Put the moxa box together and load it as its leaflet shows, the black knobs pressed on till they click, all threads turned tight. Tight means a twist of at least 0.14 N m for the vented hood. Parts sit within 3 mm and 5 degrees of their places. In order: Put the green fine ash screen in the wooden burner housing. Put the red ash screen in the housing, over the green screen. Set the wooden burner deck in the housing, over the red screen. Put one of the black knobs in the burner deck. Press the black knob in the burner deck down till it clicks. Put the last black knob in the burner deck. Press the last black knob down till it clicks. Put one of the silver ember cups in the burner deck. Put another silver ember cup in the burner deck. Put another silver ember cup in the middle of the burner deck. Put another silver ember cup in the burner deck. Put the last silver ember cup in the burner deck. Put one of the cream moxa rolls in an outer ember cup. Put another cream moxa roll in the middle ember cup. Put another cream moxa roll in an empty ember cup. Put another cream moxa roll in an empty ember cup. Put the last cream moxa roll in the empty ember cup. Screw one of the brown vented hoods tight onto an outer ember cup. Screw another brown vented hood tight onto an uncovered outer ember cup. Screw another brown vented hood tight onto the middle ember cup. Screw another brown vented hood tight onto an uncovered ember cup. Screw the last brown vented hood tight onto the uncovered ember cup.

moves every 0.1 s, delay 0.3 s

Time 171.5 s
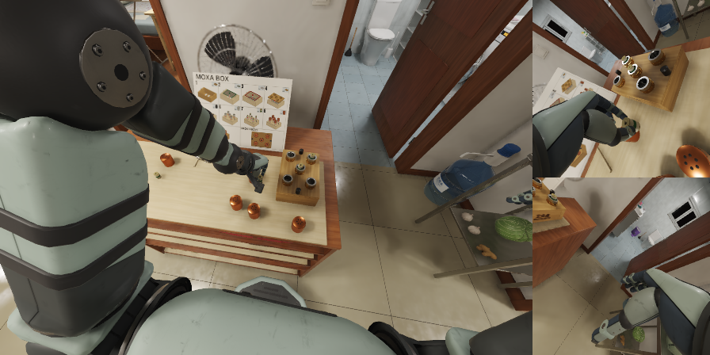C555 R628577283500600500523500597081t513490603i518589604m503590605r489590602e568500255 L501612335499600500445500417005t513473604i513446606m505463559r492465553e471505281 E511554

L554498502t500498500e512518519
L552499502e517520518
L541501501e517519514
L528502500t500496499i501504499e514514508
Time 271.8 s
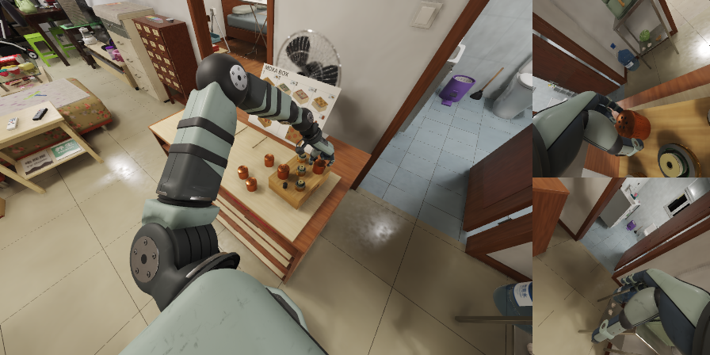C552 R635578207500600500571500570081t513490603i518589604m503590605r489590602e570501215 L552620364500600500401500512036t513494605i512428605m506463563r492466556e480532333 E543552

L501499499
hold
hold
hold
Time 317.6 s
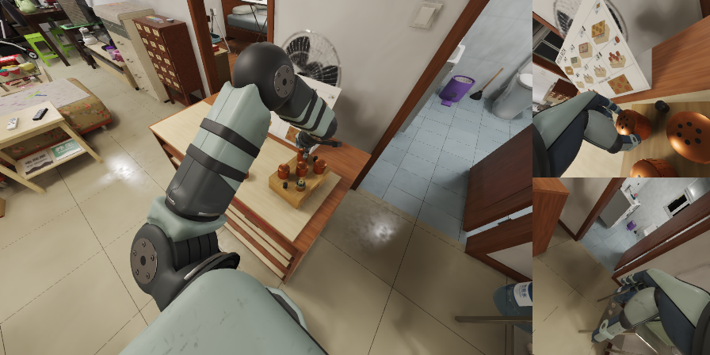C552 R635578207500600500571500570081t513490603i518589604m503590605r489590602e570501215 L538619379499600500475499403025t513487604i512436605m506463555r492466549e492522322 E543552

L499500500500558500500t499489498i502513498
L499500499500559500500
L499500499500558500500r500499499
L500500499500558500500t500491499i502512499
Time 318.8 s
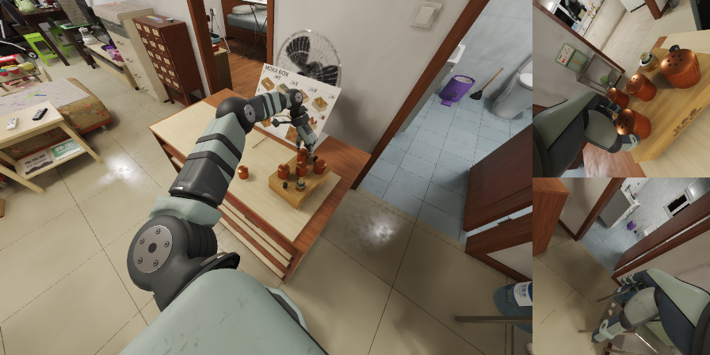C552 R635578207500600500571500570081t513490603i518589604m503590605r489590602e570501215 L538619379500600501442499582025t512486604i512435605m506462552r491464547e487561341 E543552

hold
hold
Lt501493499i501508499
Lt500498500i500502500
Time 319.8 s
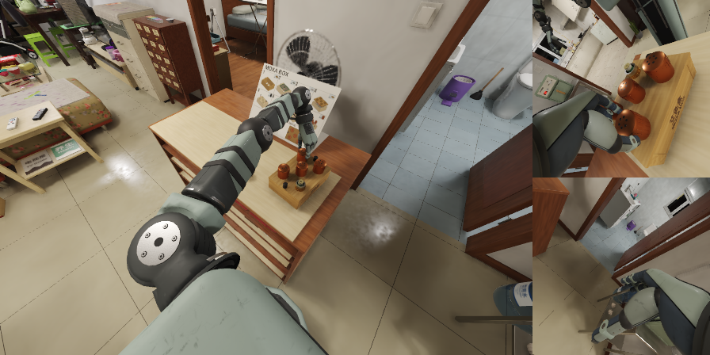C552 R635578207500600500571500570081t513490603i518589604m503590605r489590602e570501215 L538619379500600500462500592028t511488604i512433605m506462552r491464547e493567339 E543552

L498490498500469499500t501505500i501495500m500500505r501502505e468462505
L499495498500457499500m500500505r501502506
L499498498499450499500m500500505
L499499498500448499500m499501504r500500503
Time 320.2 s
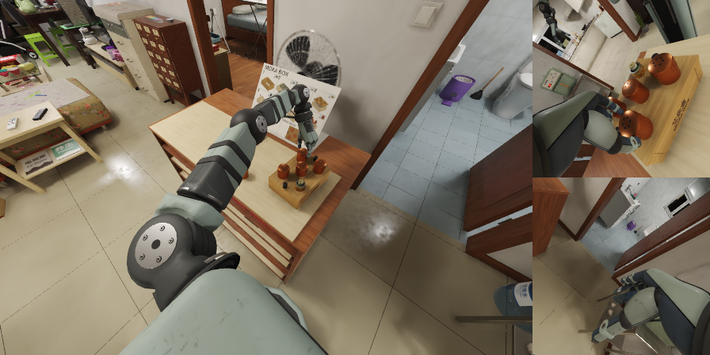C552 R635578207500600500571500570081t513490603i518589604m503590605r489590602e570501215 L538616379499600500447499585034t512492604i512429605m506463554r491465549e484555341 E543552

L499499499500447499500m499501504
L500499499500447500500
L500499499500448500500r500500501
L499499499501448500500
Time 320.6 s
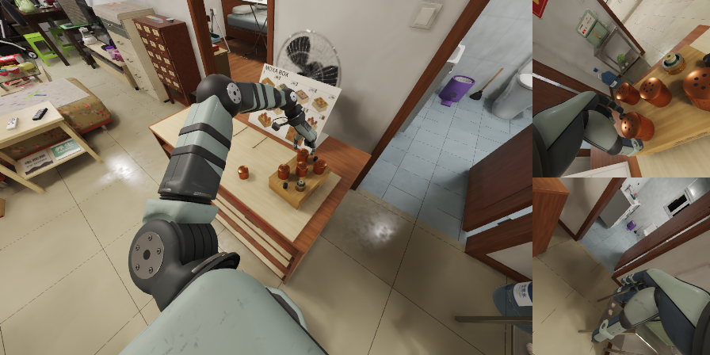C552 R635578207500600500571500570081t513490603i518589604m503590605r489590602e570501215 L538616378500600500404500529036t512494604i513427605m505463560r492466554e472536337 E543552

L499499499501448500500
L500499499501448500500e519486488
L501499500501448499500
L501499500500447499500
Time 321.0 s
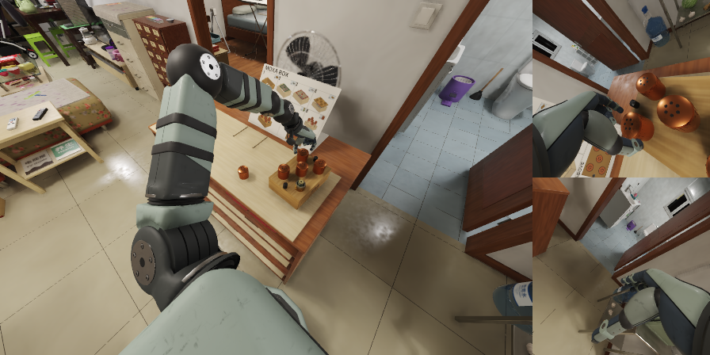C552 R635578207500600500571500570081t513490603i518589604m503590605r489590602e570501215 L538616378499600499411499455036t512494604i513427605m505464562r492466555e471525331 E543552

L501499499500447500500
L500499499500447500500
L500500499500448500500
L500500499500447500500
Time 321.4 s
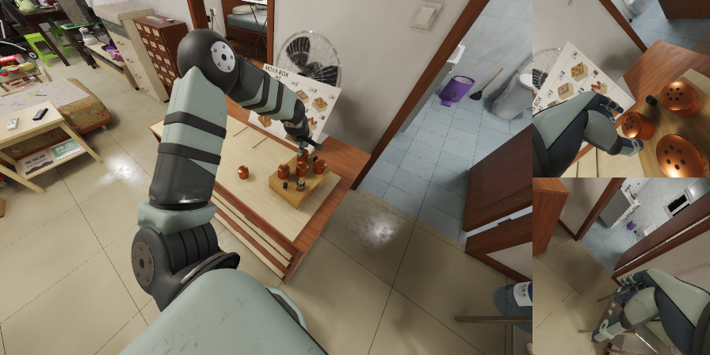C552 R635578207500600500571500570081t513490603i518589604m503590605r489590602e570501215 L537616379500600500466500406036t512494604i513427605m505464562r492466555e486523326 E543552

L500500499500447500500
L499501498500449500500
L500501497500466500500
L501500497500486499500
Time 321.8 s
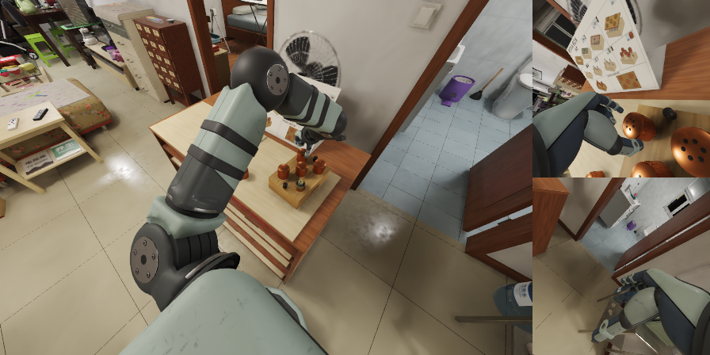C552 R635578207500600500571500570081t513490603i518589604m503590605r489590602e570501215 L537616379500600500540500408036t512494604i513427605m505464562r492466555e506532321 E543552

L498499499
hold
hold
hold
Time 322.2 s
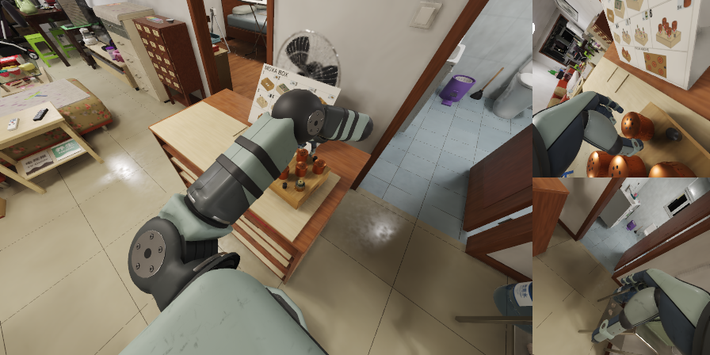C552 R635578207500600500571500570081t513490603i518589604m503590605r489590602e569501215 L537616378500600500573500431036t512494604i513427605m505464562r492466555e513540319 E543552

L500501500
hold
L499500500
hold
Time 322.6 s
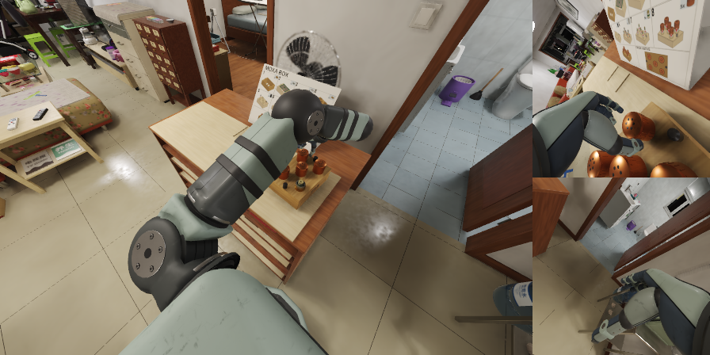C552 R635578207500600500571500570081t513490603i518589604m503590605r489590602e570501215 L537616378500600500573500431036t512494604i513427605m505464562r492466555e514540319 E543552

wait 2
L498505499t501496500i500504500
L497509500t501495500i500506500
L497509500t500495500
L498506500t500495500i500505500
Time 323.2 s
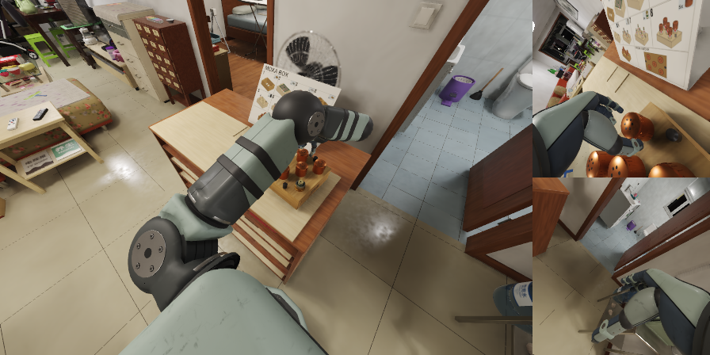C552 R635578207500600500571500570081t513490603i518589604m503590605r489590602e570501215 L538616379500600500573500431036t512494604i513427605m505464562r492466555e514541319 E543552

Li500505500
Lt500496500i500505500
Lt500498500i500502500
Lt500494499i500506499m500500499r500500499
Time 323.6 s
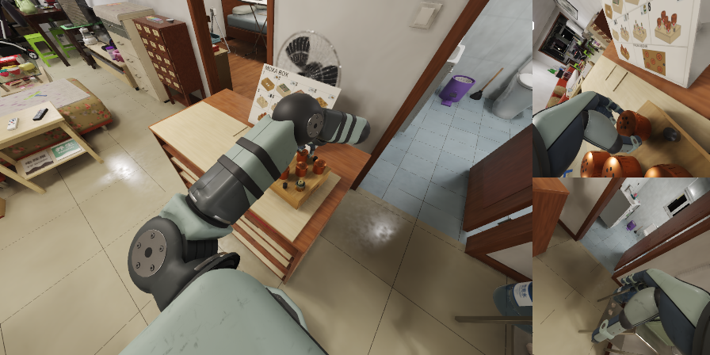C552 R635578207500600500571500570081t513490603i518589604m503590605r489590602e570501215 L537620379500600500573500431027t513488604i513434605m505464562r492466555e514542319 E543552

Lt500489499i501511499m501500497r500500497
L498500500500504500500
L498500500500520501500t500488498i501512498m500500497r500500498
L498500500500538501500i501512498m500500497r500500498
L498500500500549500500r500500498
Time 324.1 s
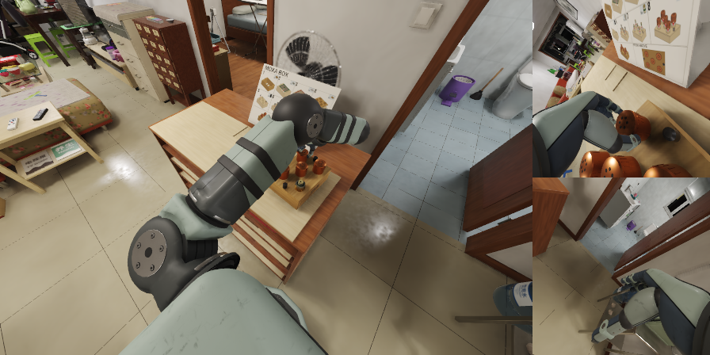C552 R635578207500600500571500570081t513490603i518589604m503590605r489590602e570501215 L537620379500600500571500430025t513487604i513436605m505464560r492466553e514541320 E543552

L499500500500553499500m500500497r500500498
L499500500500555499500
L499500500500555500500m500500498r500500498
L499501500500555500500
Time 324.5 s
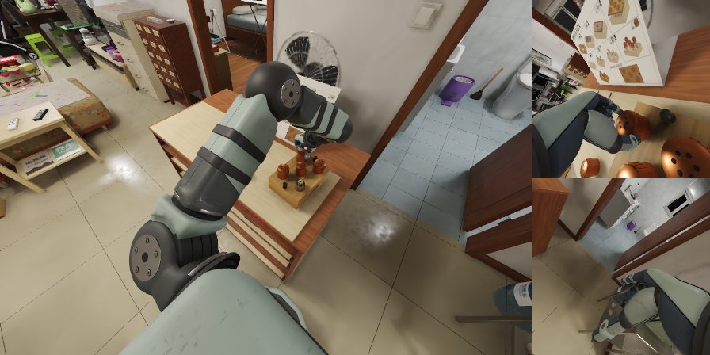C552 R635578207500600500571500570081t513490603i518589604m503590605r489590602e570501215 L537620379499600500515500401025t513487604i512436605m505464556r492466551e498528324 E543552

L499501500500556500500m500499498r500499498
L499500500500556500500
L499500500500555500500
L499501500500555500500r500499499
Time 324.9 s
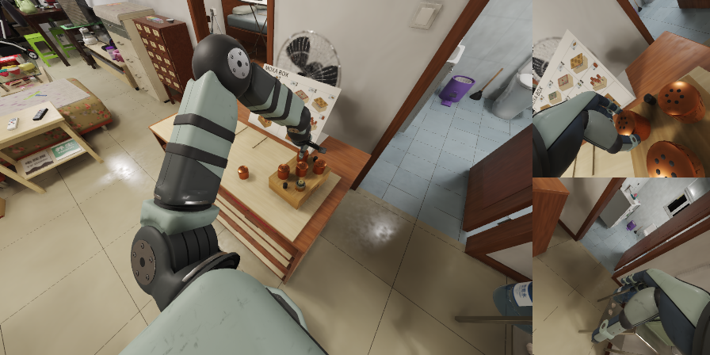C552 R635578207500600500571500570081t513490603i518589604m503590605r489590602e570501215 L538620379500600500441500420025t513487604i512436605m505463554r492466549e478525329 E543552

L499501500500555500500
L499500500500555500500
L499500500500555500500
L500501500501554501500
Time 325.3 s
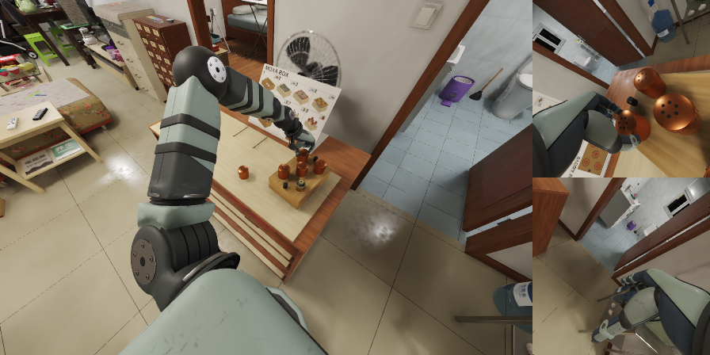C552 R635578207500600500571500570081t513490603i518589604m503590605r489590602e570501215 L538620379500600500401500486025t513487604i512436605m505463553r492464547e472532335 E543552

L500501499501554501500
L499501499500546501500e526553508
L498501500500537501500
L498500499500532501500e531539497
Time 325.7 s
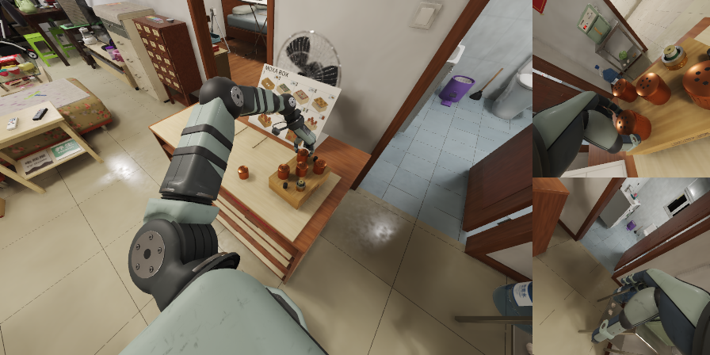C552 R635578207500600500571500570081t513490603i518589604m503590605r489590602e570501215 L538620379500600501420500560025t514487604i512436605m505463553r492464547e480549341 E543552

L498501498500528501500e535537492
L499500498499517500500t498490499i502514498
L499500498
hold
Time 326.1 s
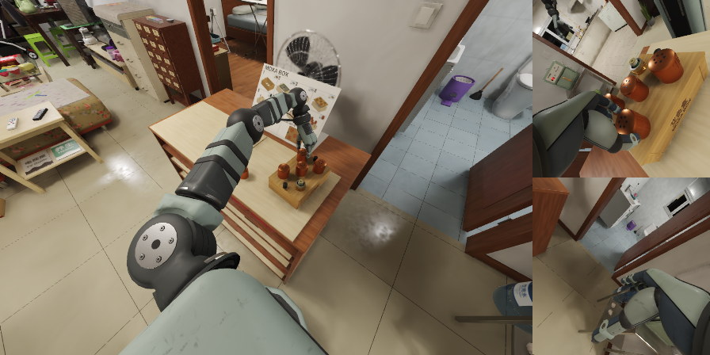C552 R635578207500600500571500570081t513490603i518589604m503590605r489590602e570501215 L538620379500600501458500591024t513485604i512434605m505463553r492464547e491565340 E543552

hold
L499500498t500493499i501510499
Lt500498500i500503500
L499499498t501500500i500499500
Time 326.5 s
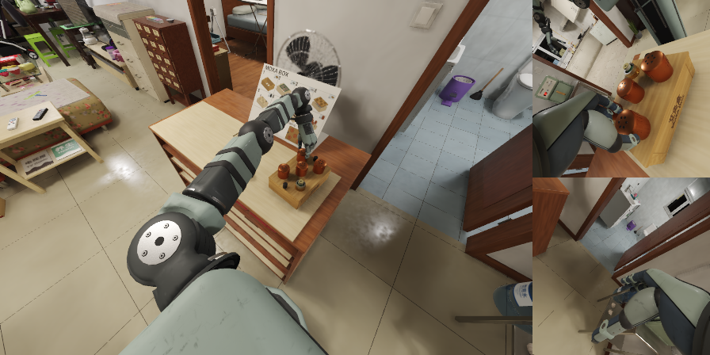C552 R635578207500600500571500570081t513490603i518589604m503590605r489590602e570501215 L538620379501600500463500593025t512486604i513435605m505463553r492464547e494568339 E543552

Lt501501500
Li500499500
L499498498500499500500t500501500i500499500
L499492498500492500500t500503500i500497500
L498488498500482500500t500506500i500494500m500501503r500501503
L497490498501468500500t500506500i500496500m500501506r500502505
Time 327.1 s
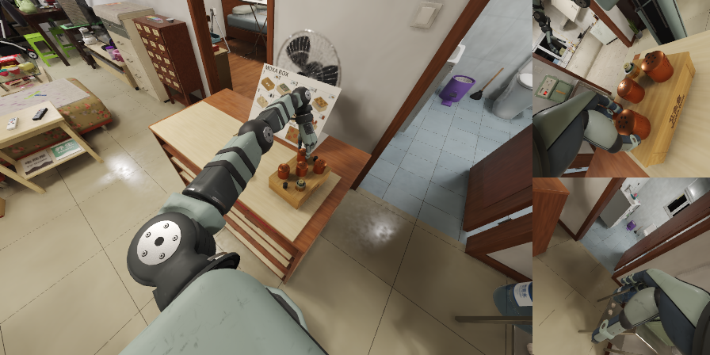C552 R635578207500600500571500570081t513490603i518589604m503590605r489590602e570501215 L538619379500600500462500592028t513488604i513432605m505463553r492464547e494568339 E543552

L498495498500456500500m500501506r500502505
L499497498499449499500m500500505r500501505
L500499498500447499500m500500503e474454489
L500500499500446499500m500500502
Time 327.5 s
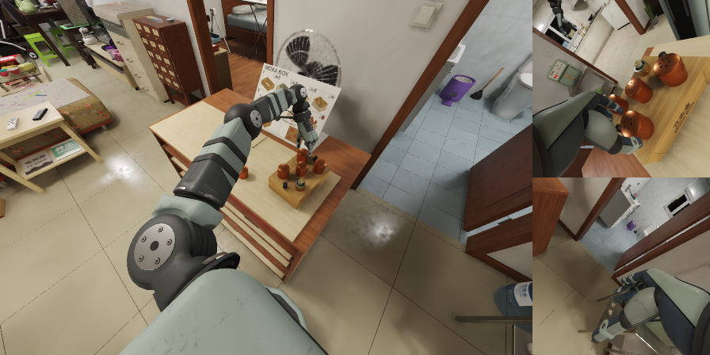C552 R635578207500600500571500570081t513490603i518589604m503590605r489590602e570501215 L538616379499600501434499575035t512493604i513428606m505464557r492466551e480550341 E543552

L500499499500446499500r500500501
L499499499500446500500
L499499499501446500500
L500499499501446500500m500500501
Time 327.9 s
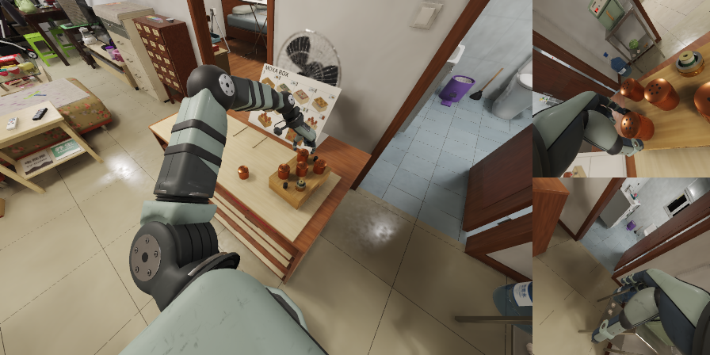C552 R635578207500600500571500570081t513490603i518589604m503590605r489590602e570501215 L538616379500600499400500508036t512494604i513428606m505464561r492466555e471533336 E543552

L500499499501447500500
L501499499500446500500
L501499499500446500500
L501499499500446500500
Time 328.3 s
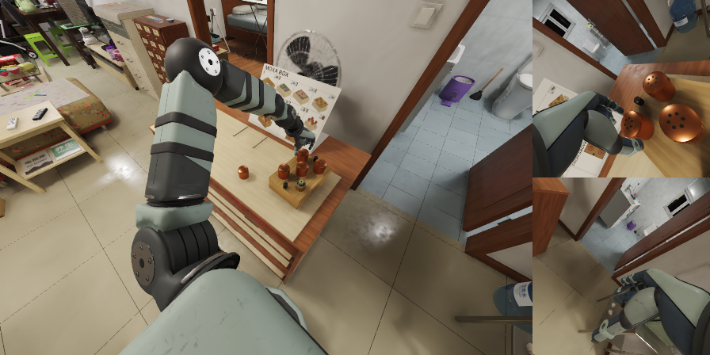C552 R635578207500600500571500570081t513490603i518589604m503590605r489590602e570501215 L538616379500600500424499435036t512494604i513428606m505464562r492466555e475524329 E543552

L501499499501448500500
L501500498501465499500
L500501498500485499500
hold
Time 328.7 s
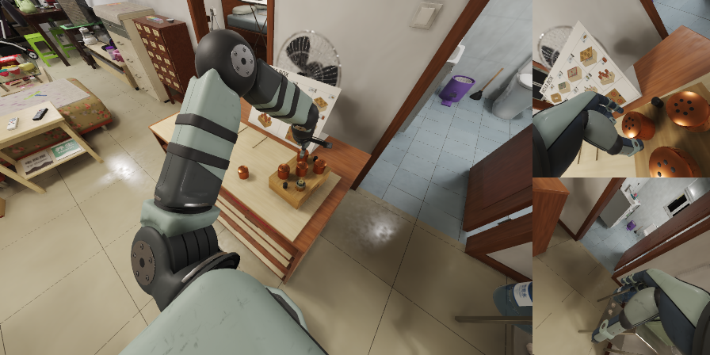C552 R635578207500600500571500570081t513490603i518589604m503590605r489590602e570501215 L537616379500600500490500400036t512494604i513428606m505464563r492466555e493524323 E543552

hold
L499504500t500499500i500501500
L500509500t500495500i500504500
L500509500500500501500
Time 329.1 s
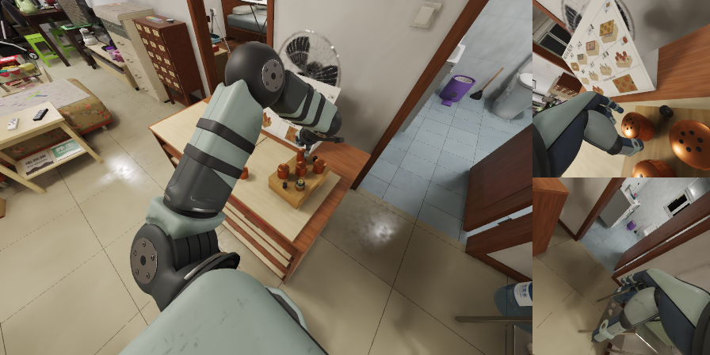C552 R635578207500600500571500570081t513490603i518589604m503590605r489590602e570501215 L537616379500600500513500401036t512494604i513428606m505464563r492466555e496525322 E543552

L499506500t500495500i500504500
L499503499t500496500i500504500
L498501499t500496500i500505500
Lt500496500i500505500
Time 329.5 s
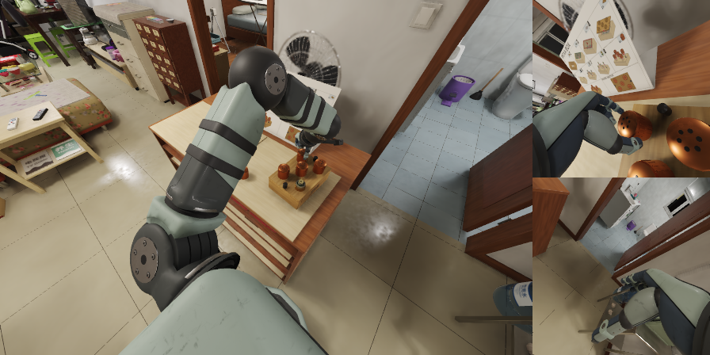C552 R635578207500600500571500570081t513490603i518589604m503590605r489590602e570501215 L537619379499600500512500401030t513490604i513431606m505464563r492466555e498527323 E543552

Lt500501500i500501500
Lt500491499i501510499m500500499r500500499
Lt501481496i502519495m500500497r500500498
Lt502474494i503525493r500500497
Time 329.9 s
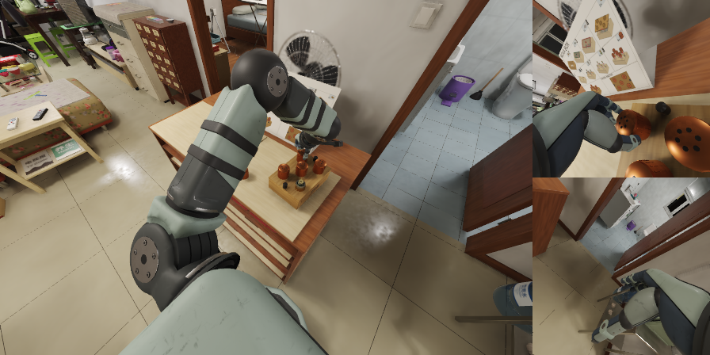C552 R635578207500600500571500570081t513490603i518589604m503590605r489590602e570501215 L537620379499600500512500401025t513487604i513435606m505464562r492466555e498527323 E543552

L499500499500504500500m500500497
L499500500500521500500t502473493i503526493m500500497r500500498
L499501500500540500500r500500498
L499501500500549500500m500500497r500500498
L499501500500551500500
L499501500500552500500t502474493i504526492m500500497r500500498
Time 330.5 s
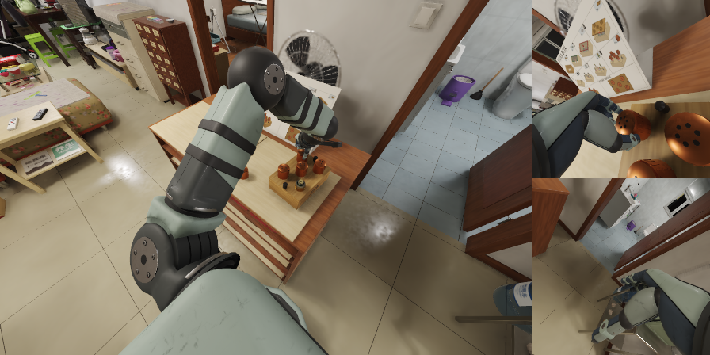C552 R635578207500600500571500570081t513490603i518589604m503590605r489590602e569501215 L537620379499600500493500400023t513486604i512436605m505464558r492466552e490525325 E543552

L499501500500553500500e465515518
L499501500500553500500
L500501499500552500500m500499499r500499499
L500502499500552500500
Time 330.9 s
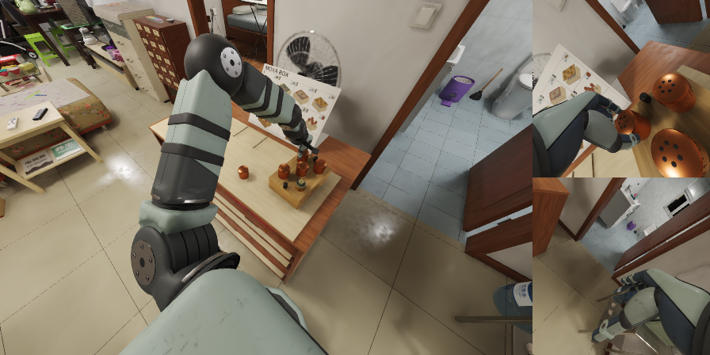C552 R635578207500600500571500570081t513490603i518589604m503590605r489590602e570501215 L538620379499600500428500431023t513485604i513436605m505464555r492466549e475526331 E543552

L500502499500553500500
L499503499500553501500m500499499r500499499
L499503498500552501500
L500503498500552501500
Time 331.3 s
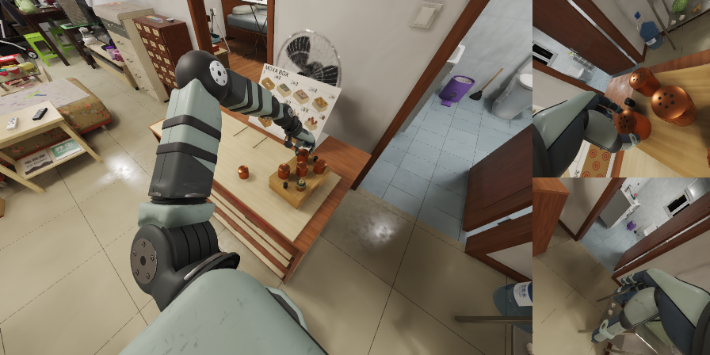C552 R635578207500600500571500570081t513490603i518589604m503590605r489590602e570501215 L538620379500600501400500498024t513486604i514436605m505463553r492465548e473536337 E543552

L498503498500549501500e529556506
L497503497499532501500
Lt494475493r500499499
hold
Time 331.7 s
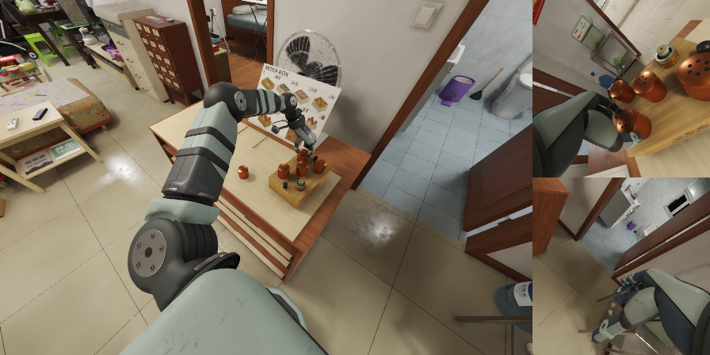C552 R635578207500600500571500570081t513490603i518589604m503590605r489590602e570501215 L538620379501600501425500567024t518485604i512436605m505462552r492465547e483555342 E543552

Lt490475493
Lt493481496i504520496
Lt497494499i501507499
L498501498t501500500i500501500
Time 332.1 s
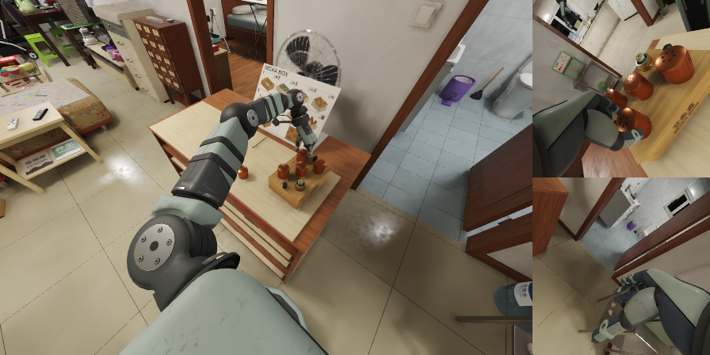C552 R635578207500600500571500570081t513490603i518589604m503590605r489590602e570501215 L538620379501600501439500579023t520485604i511436605m505462552r492464546e484558342 E543552

Lt500501500i500500499
L498501497t500501500i500501500
Lt500501500i500501500
L499497498t500503500i500498500
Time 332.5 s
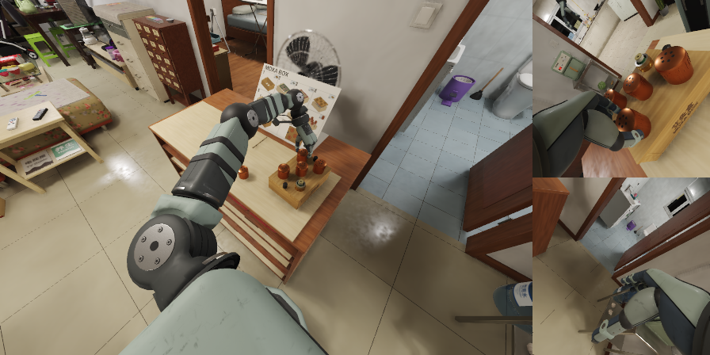C552 R635578207500600500571500570081t513490603i518589604m503590605r489590602e570501215 L538620379501600500439500579026t521486604i511433605m505462552r492464546e484559342 E543552

L499489499t498507500i501494500m500501503r500501503
L497480499500499500500t495507500i501492500m500501506r500501504
L485477497501491500500t494505500i501496500m500502506r500501504
L470480495500482500500t495502500i501500500m500500505r500501505
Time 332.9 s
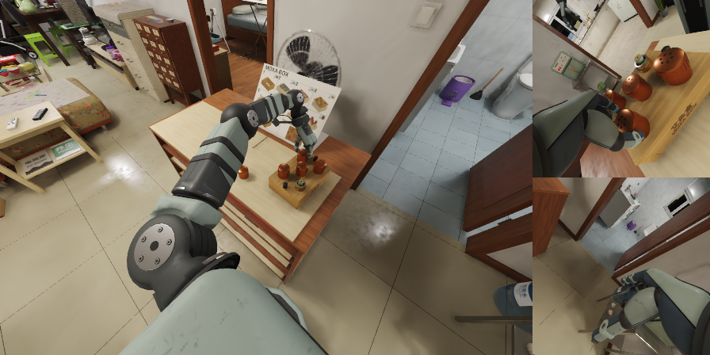C552 R635578207500600500571500570081t513490603i518589604m503590605r489590602e570501215 L538619379500600500439500579030t520489604i511431605m505462553r492464547e484558341 E543552

L457489493500475500500t497501500m500500504r500501504
L451499492500471500500t498500500r500501504
L450507492500469500500m500500502
L451513492499469500500
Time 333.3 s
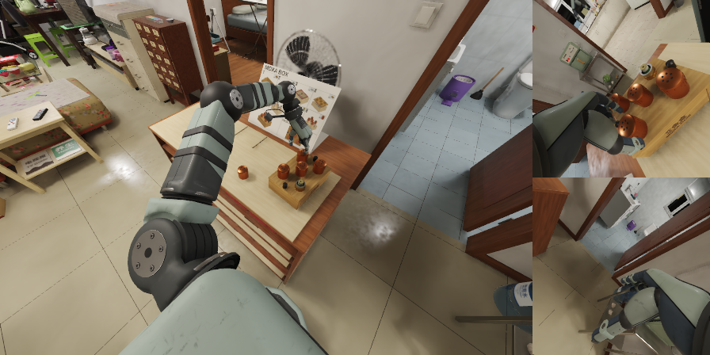C552 R635578207500600500571500570081t513490603i518589604m503590605r489590602e570501215 L527612378500600501423500564036t514494604i513427605m505464560r492466553e472541339 E543552

L452517493499470500500
L452519493500470500500
L452519493500471500500e463493487
L452519493500471500500
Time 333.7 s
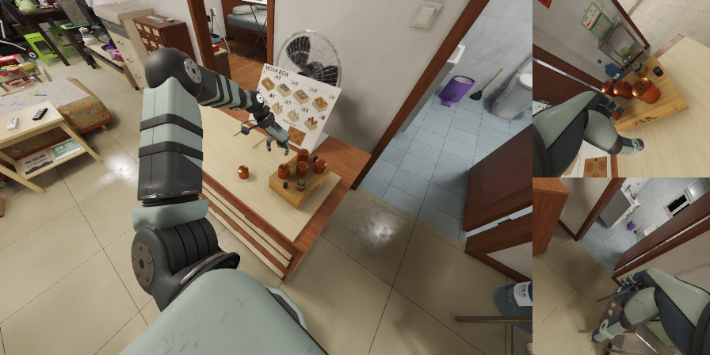C552 R635578207500600500571500570081t513490603i518589604m503590605r489590602e570501215 L507617375500600500403500524036t513494604i513427605m505464562r492466555e456528333 E543552

L453519493500471500500
L456517493500472500500e485495490
L465513495500478501500e499494495
L477509496500485501500e506496499
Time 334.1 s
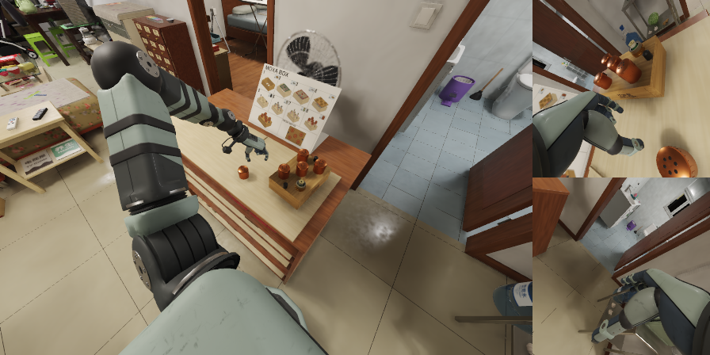C552 R635578207500600500571500570081t513490603i518589604m503590605r489590602e570501215 L488625373500600500402500482036t513494604i513427605m505464562r492466555e441526327 E543552

L488505498500493500500e504498501
hold
L499499499500500500500
hold
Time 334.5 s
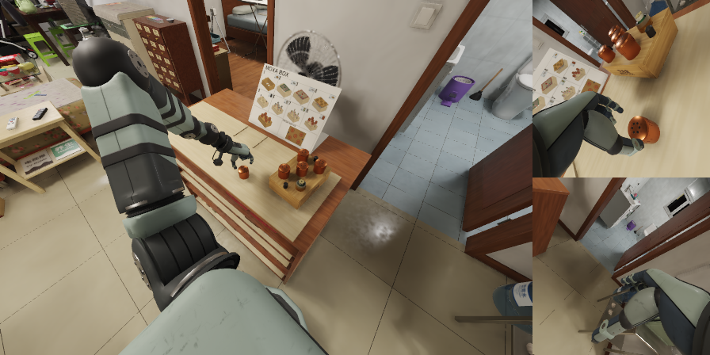C552 R635578207500600500571500570081t513490603i518589604m503590605r489590602e570501215 L477629371500600500409500459036t513494604i513427605m505464562r492466555e441525326 E543552

L500500499
L501507499e506505506
L501514499e510509511
L501517500e508512511
L500515500
